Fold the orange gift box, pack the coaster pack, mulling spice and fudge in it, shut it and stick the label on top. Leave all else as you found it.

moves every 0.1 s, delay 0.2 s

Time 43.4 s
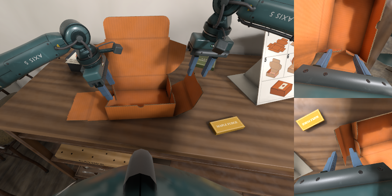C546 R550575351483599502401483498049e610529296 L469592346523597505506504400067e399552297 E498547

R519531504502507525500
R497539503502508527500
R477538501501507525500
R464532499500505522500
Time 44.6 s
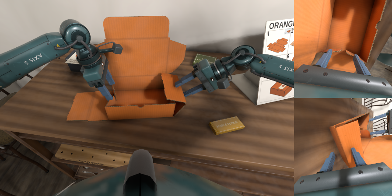C546 R532592350424565504435424504052e618549287 L468592346523597505506503400067e399552297 E498547

R479497499499494486500
R486501500497495481500
R492505500496496476500
R496508499496496473500
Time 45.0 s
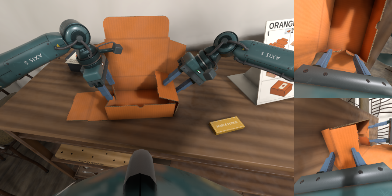C546 R522589349435576495424435497052e610546296 L468592346523597505506504400068e399552297 E498547

R499510496493496472500e463477524 Le500508498
R500512492490497473500
R500512490489497475500
R501513488488497478500
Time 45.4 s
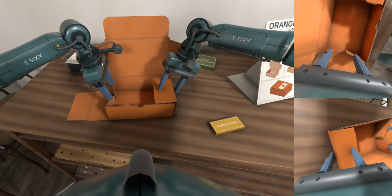C546 R521592348471594484405470496052e596536307 L469592346523597505506504400068e399552297 E498547

R502516484485497485500
R504519481483498491500
R505519482484499494500
R504515486487500496500
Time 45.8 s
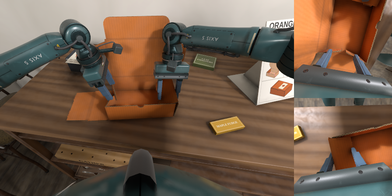C546 R521597341498593464400496495052e580534313 L469592346523597505506504400068e399552297 E498547

R501508493492500498500
R500503498
hold
hold
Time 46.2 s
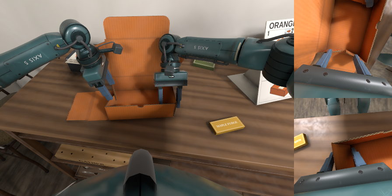C546 R523602336502587450400500495052e575540315 L469592346523597505506504400068e399552297 E498547

R502502501500500500460
R505502502500500500460
R507501502500500500460
R508502503499501500467
R508503503
